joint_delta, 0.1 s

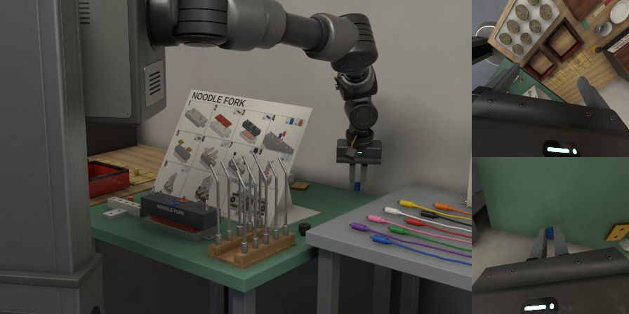R joints 78 47 -113 53 -45 9 103, 618 -549 37, 25 0 -97, 0 100 0, 14. L joints 121 24 -126 76 -76 33 47, 610 290 360, 0 0 -100, 100 0 0, 110. Torso joints 828. Base. Camera -1169 -529 549, 96 16 -24, 16 -99 0

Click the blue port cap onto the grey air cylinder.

R543535483608490473480493 L501500500500499501500500 T499 B500500500
